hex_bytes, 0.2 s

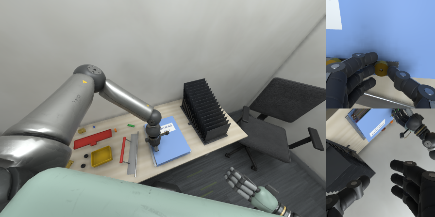R 308 558 91, -56 26 79, -71 -64 -29, 32, tips 0 -26 145, 23 23 147, 0 24 147, -23 24 146. L -57 718 284, -3 100 6, 32 6 -95, 18, tips 0 19 145, 23 -13 146, 0 -16 147, -23 -14 146. Base. Head 10 50. Camera 798, 0 77 64, 100 0 0

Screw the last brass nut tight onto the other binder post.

800800800800800800BF38008008008008008008008008008008008007FE8047F37FF80487CF9B800800800800800800800800800800800800800800800800800
